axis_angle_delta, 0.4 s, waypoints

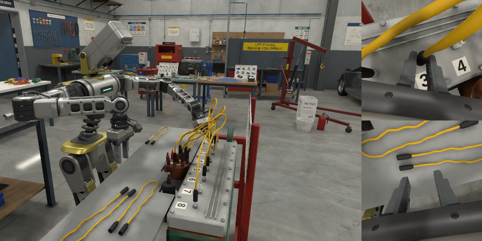R 381 -361 197, 0 0 -100, -6 -100 0, 39. L 634 165 114, 56 -31 -77, -48 -88 0, 17. Base. Camera 829 -1159 610, -26 92 -28, 96 27 2

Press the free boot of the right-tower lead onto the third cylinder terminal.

right position: 0.0 0.0 0.0
left position: 1.1 -0.6 -0.3; rotation: 0.53 -0.85 0.05 0.2; gripper: 0.0
base: 0.0 0.0 0.0
